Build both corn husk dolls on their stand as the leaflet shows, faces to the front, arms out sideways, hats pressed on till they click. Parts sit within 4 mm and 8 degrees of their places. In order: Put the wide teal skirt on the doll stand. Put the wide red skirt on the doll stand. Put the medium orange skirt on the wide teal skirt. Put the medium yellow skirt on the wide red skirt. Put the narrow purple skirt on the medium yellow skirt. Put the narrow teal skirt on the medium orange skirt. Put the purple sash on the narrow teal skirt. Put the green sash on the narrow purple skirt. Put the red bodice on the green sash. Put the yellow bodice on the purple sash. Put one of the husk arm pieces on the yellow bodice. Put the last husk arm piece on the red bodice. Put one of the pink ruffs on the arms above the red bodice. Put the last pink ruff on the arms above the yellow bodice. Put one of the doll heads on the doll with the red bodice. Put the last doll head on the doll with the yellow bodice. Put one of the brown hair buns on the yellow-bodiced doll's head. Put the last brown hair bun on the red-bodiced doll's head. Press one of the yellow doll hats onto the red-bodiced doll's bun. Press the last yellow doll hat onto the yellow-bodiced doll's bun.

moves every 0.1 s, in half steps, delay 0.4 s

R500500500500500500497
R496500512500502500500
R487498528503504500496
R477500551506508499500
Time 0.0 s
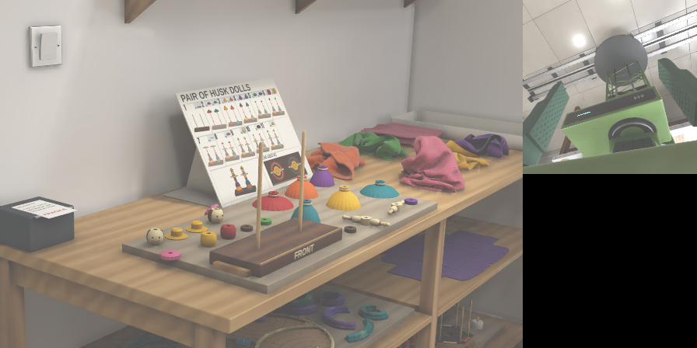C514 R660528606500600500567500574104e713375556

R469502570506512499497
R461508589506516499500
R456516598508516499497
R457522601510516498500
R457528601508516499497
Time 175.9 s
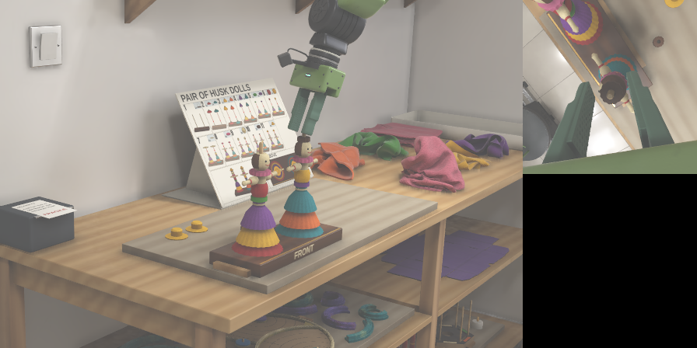C514 R520586684472594481445501584036e607454640

R446578538507510495500
R455586540507508495500
R467592540507508495500
R474596538505506494500
R485598534505504494500
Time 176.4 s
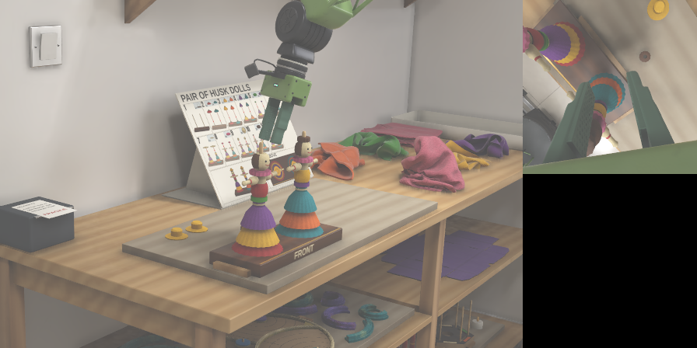C514 R504595688475596485452502588036e597470641

R493598531505504494500
R500586523505502494500
R503572515504500495500
R502554507503500497500
R502536504
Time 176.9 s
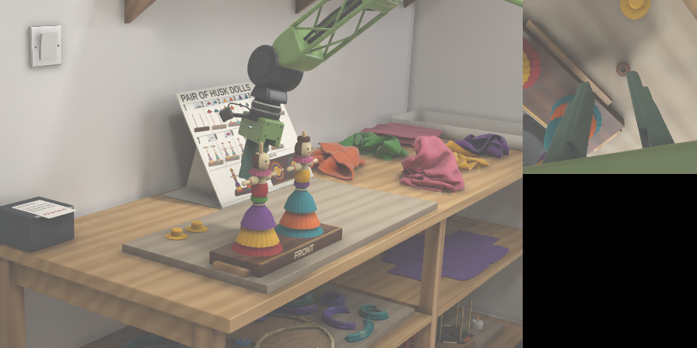C514 R496619698480598490457500590036e588497646

R502518501
hold
hold
hold
R500516500
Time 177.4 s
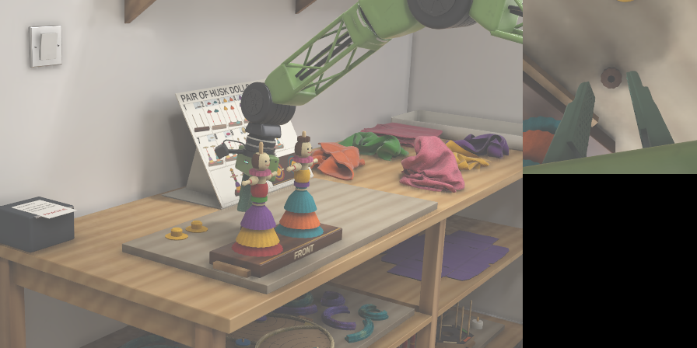C514 R496636702484598493458500591036e584512649

R500530500
R498534499
R500524500
R500514500
R500510500
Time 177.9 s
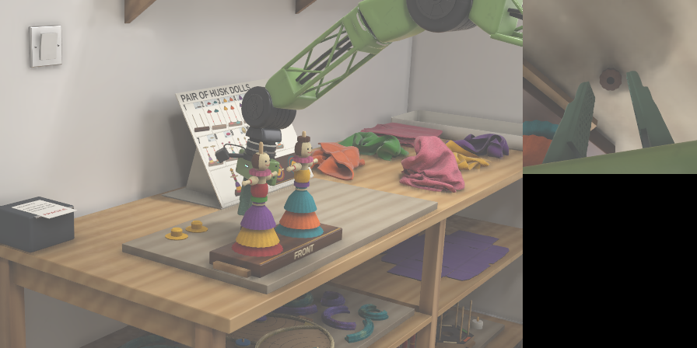C514 R496638702484598493458500591036e584513649

hold
hold
R500500500500500500482
hold
hold
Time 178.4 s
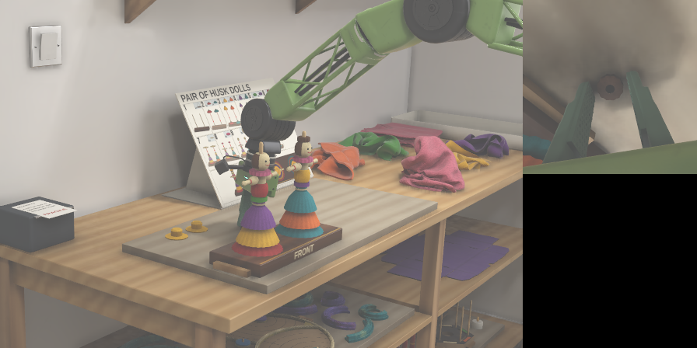C514 R496645702484598493458500591036e584518650

hold
hold
hold
R500500500500500500494
hold
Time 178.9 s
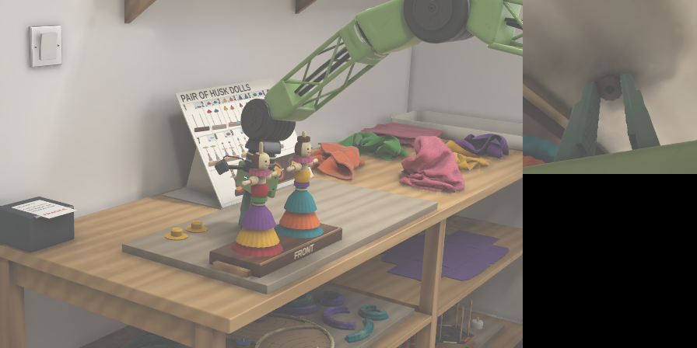C514 R496645702484598493458500591024e583518650

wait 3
R500484500498500499500
R500464500
R502440494498498496500
R503426487498496496500
R505414478497496495500
R507408469497498495500
R507406459497500495500
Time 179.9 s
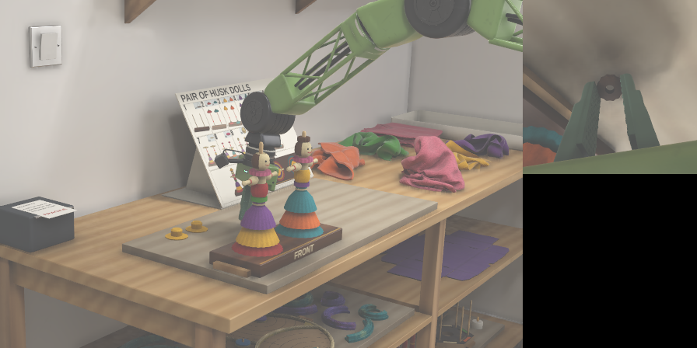C514 R496640702485599492458501591024e584516649

R508408452495500496500
R509410448497502497500
R508412445498504499500
R507414441498506499500
R509418438498508499500
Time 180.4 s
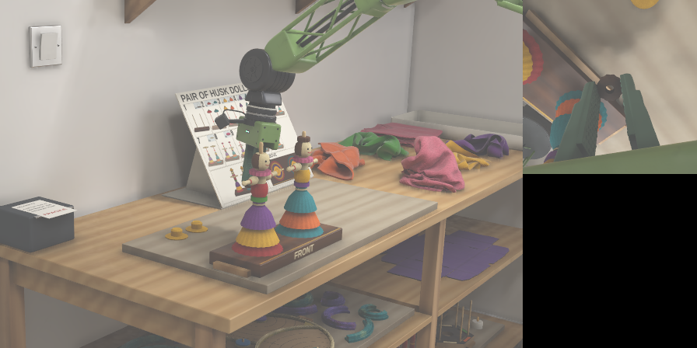C514 R497616694489599490456504590024e586497644

R510424434500508500500
R510428431502510501500
R508440427502510501500
R506456423502510501500
R504474428503510503500
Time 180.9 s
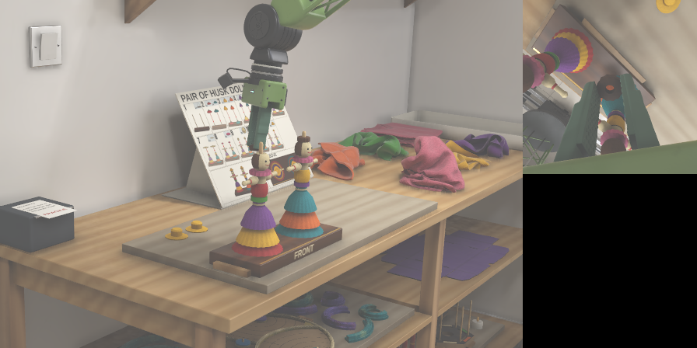C514 R500593678489599489461506592024e590473633

R502492437503510505500
R501508457505510504500
R502514476503508503500
R500510490
hold
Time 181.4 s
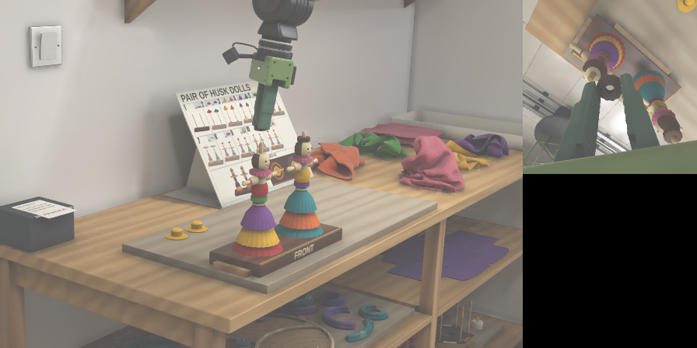C514 R502581659485599493470502595024e594454619

hold
R499508502
R499516502
R500520500
R500520500
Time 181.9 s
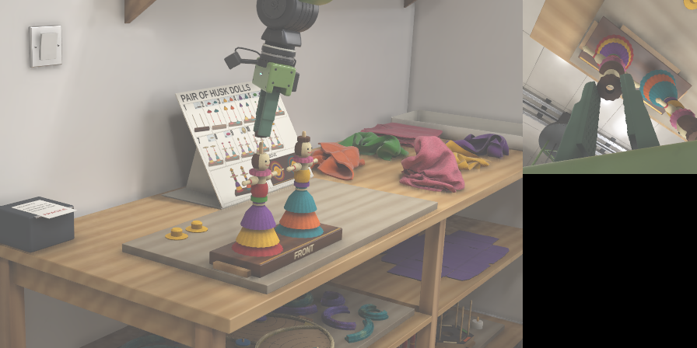C514 R502583654483598496474500597024e594451615

R500522500
R500524500
R500520500
R500512500502500501500
R500506500
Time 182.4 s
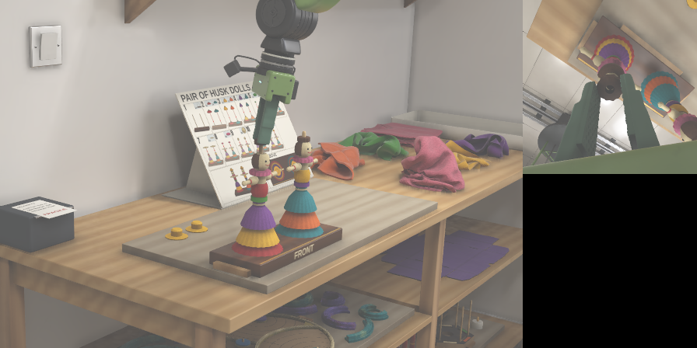C514 R502587654483598495474500597024e593453615

hold
hold
R500500500500500500512
hold
hold
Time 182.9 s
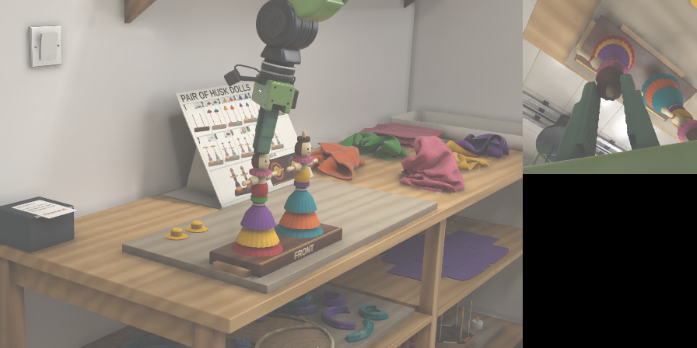C514 R502591654483598496474499597024e592455616

hold
hold
hold
R496484502497502500500
R487470503496506502500
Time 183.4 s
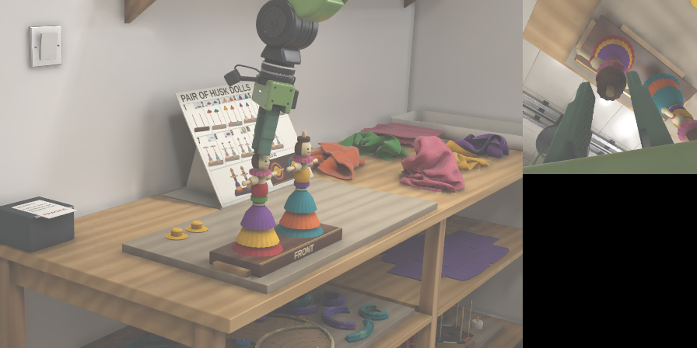C514 R502591654483598496474499597036e592455616

R469474503496508502500
R450492508496510505500
R434516521496512505500
R431530534498512506500
R432552546499512507500
R433566554499512507500
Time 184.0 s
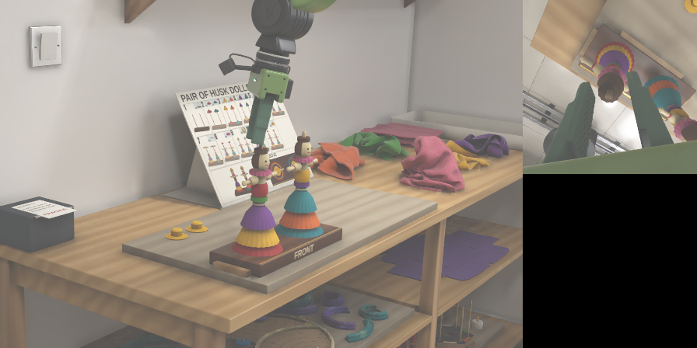C514 R497586655481598494479502598036e592454616

R437574559502512507500
R438578561502514507500
R439578559501514508500
R439580559502512510500
R444582557504512508500
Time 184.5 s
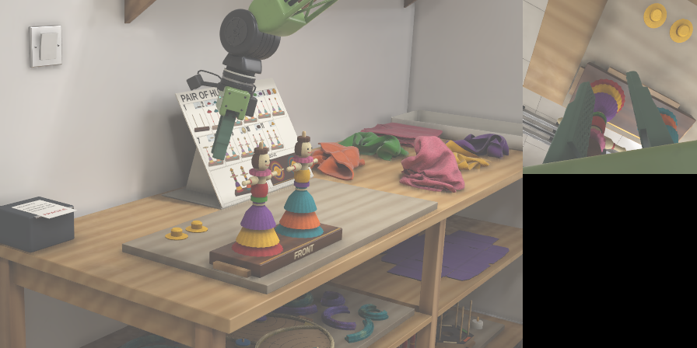C514 R479598666476597495490503599036e583474622

R446584554504514508500
R456580544502512510500
R470574535502510507500
R482554522502508504500
R490540510502506504500
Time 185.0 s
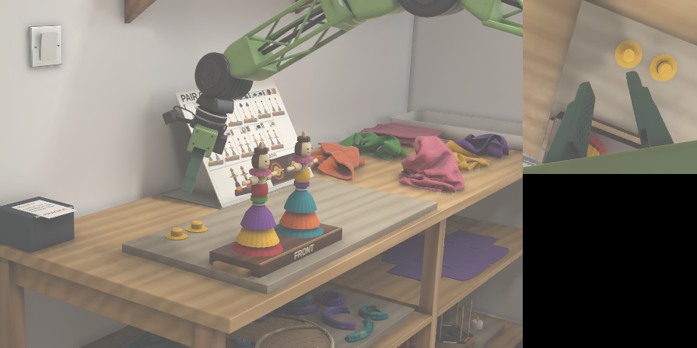C514 R463619681470596500501501600036e574506630

R497518503
R500506500
hold
hold
R500516500
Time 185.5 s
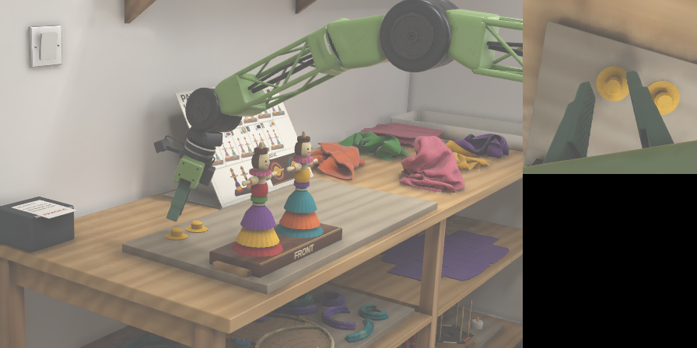C514 R457635688466594503509500600036e571529633

R500534500
R500540500
R500528500
R500516500
R500514500
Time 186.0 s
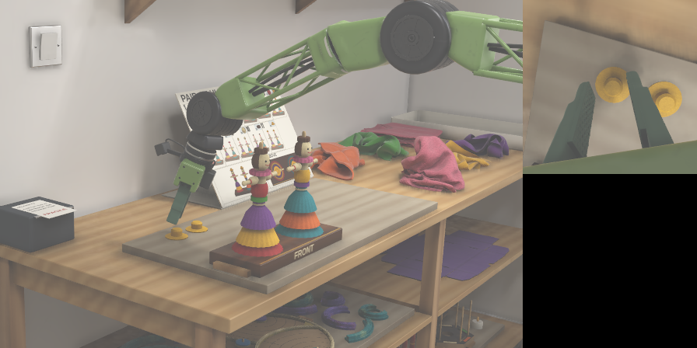C514 R457636688466594503509500600036e571530634

hold
hold
R500500500500500500480
hold
hold
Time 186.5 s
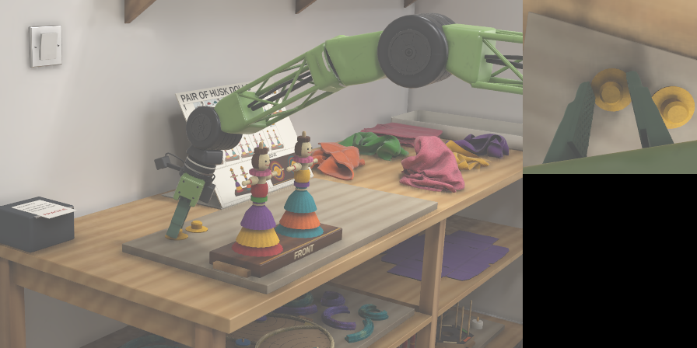C514 R457643688466594503509500600036e571536634

hold
hold
hold
hold
hold
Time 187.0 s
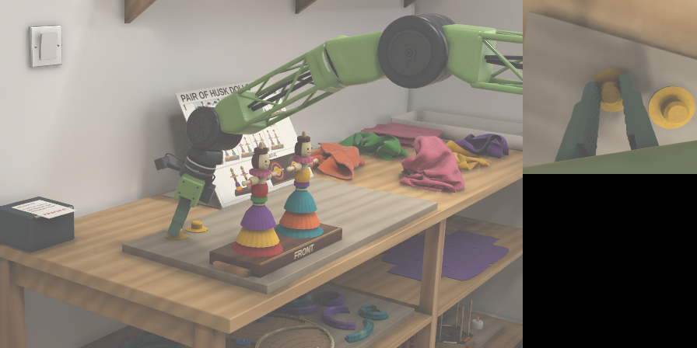C514 R457643688466594503509500600023e571536634

R500482500
R501462498
R508440493497500500500
R516430487
R528418479
R538410469497498497500
R542410464
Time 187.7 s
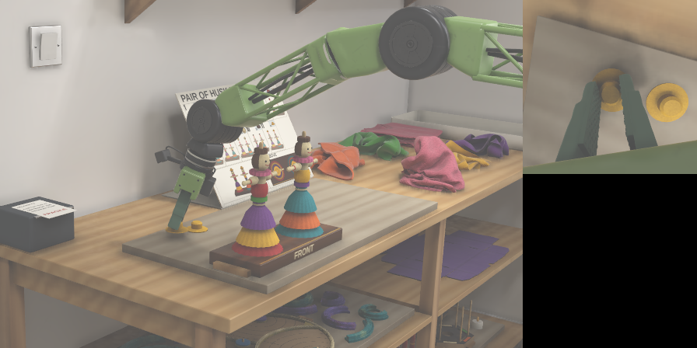C514 R458638687466594503509500600022e571532634

R546414462497498497500
R547416461
R550414461497498497500
R550416461
R550418461
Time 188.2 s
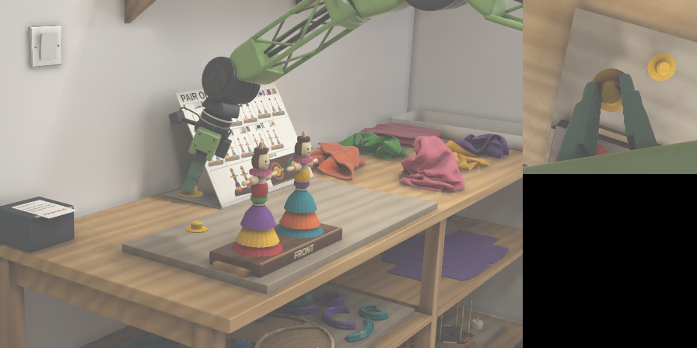C514 R466616680466594501508502600022e575503631

R553420460
R554424459501500498500
R559436455
R561452454503502500500
R559472455
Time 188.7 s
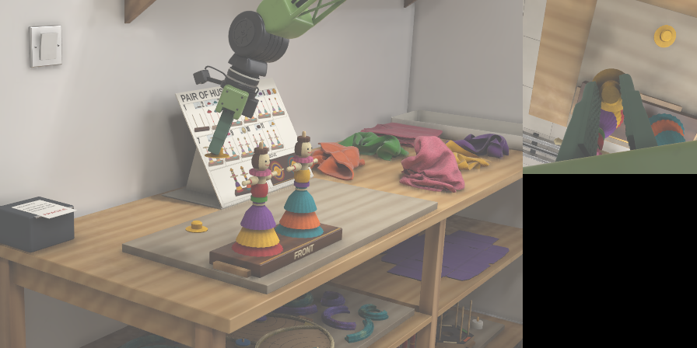C514 R480593670466594500507503600022e585473624

R554488459
R538504472501500498500
R521512484503502500500
R509510492
R504504498
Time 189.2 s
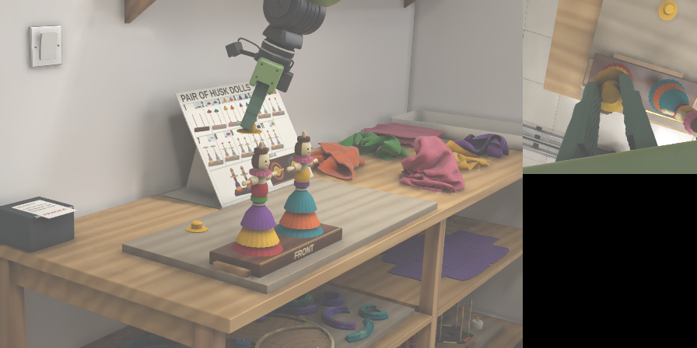C514 R494581659466594502508501600022e596449615

hold
hold
R500506500
R500512500
R500516500
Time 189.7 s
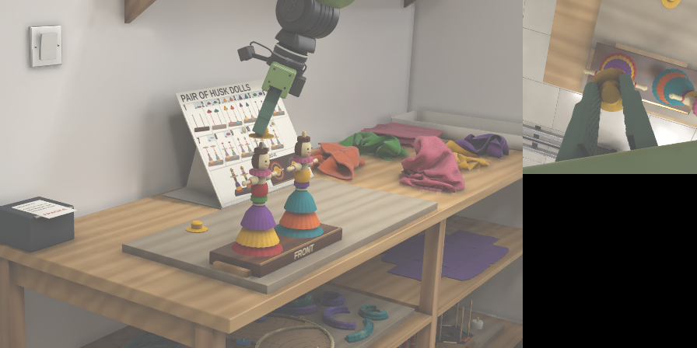C514 R500582655466594503509500600022e598445613

R500516500
R500512500
R500510500
R500510500
R500510500
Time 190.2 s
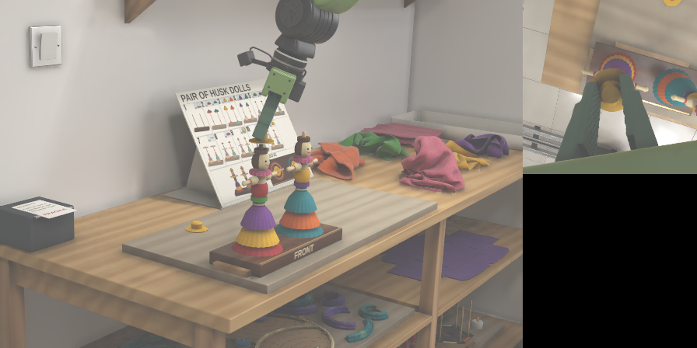C514 R500585655466594503509500600022e597446613

R500510500
R500508500
hold
hold
R500504500
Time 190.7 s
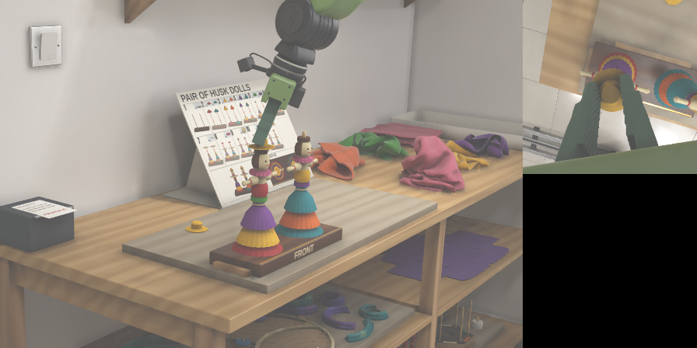C514 R500587655466594503509500600022e596448614

R500500500
R500498500
R500496500
hold
hold
R500500500
hold
hold
hold
R500500500500500500513
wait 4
